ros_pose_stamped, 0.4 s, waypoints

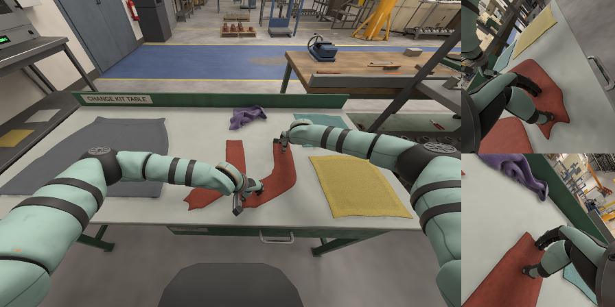R 643 -245 219, 0 0 -100, 99 -12 0, 46, tips 13 10 105, 18 68 105, 4 69 105. L 393 -76 220, 0 0 -100, -46 89 0, 45, tips 13 -11 105, 18 -68 105, 4 -69 105. Base. Head 0 42. Camera 143 -1 749, 65 0 -76, 0 -100 0
right_pose: {position: {x: 0.6433, y: -0.2445, z: 0.2189}, orientation: {x: 0.749, y: 0.662, z: 0.000, w: 0.001}}
right_gripper: {position: 0.0456}
right_thumb: {thumb_x: 0.0128, thumb_y: 0.0103, thumb_z: 0.1046}
right_index: {index_x: 0.0177, index_y: 0.0684, index_z: 0.1050}
right_middle: {middle_x: 0.0036, middle_y: 0.0687, middle_z: 0.1051}
left_pose: {position: {x: 0.3925, y: -0.0760, z: 0.2196}, orientation: {x: -0.235, y: 0.972, z: 0.000, w: 0.001}}
left_gripper: {position: 0.0451}
left_thumb: {thumb_x: 0.0127, thumb_y: -0.0107, thumb_z: 0.1047}
left_index: {index_x: 0.0176, index_y: -0.0679, index_z: 0.1054}
left_middle: {middle_x: 0.0036, middle_y: -0.0688, middle_z: 0.1053}
base: {forward: 0.0000, left: 0.0000, turn_left: 0.000}
head: {pan: 0.001, tilt: 0.731}

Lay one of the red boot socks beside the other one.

right_pose: {position: {x: 0.6437, y: -0.2445, z: 0.2160}, orientation: {x: 0.750, y: 0.662, z: 0.000, w: 0.000}}
right_thumb: {thumb_x: 0.0129, thumb_y: 0.0098, thumb_z: 0.1046}
right_index: {index_x: 0.0176, index_y: 0.0686, index_z: 0.1050}
right_middle: {middle_x: 0.0036, middle_y: 0.0688, middle_z: 0.1051}
left_pose: {position: {x: 0.3924, y: -0.0766, z: 0.2158}, orientation: {x: -0.235, y: 0.972, z: 0.000, w: 0.001}}
left_gripper: {position: 0.0457}
left_thumb: {thumb_x: 0.0129, thumb_y: -0.0109, thumb_z: 0.1047}
left_index: {index_x: 0.0177, index_y: -0.0681, index_z: 0.1054}
left_middle: {middle_x: 0.0036, middle_y: -0.0694, middle_z: 0.1052}
base: {forward: 0.0000, left: -0.0001, turn_left: 0.000}
head: {pan: -0.002, tilt: 0.731}
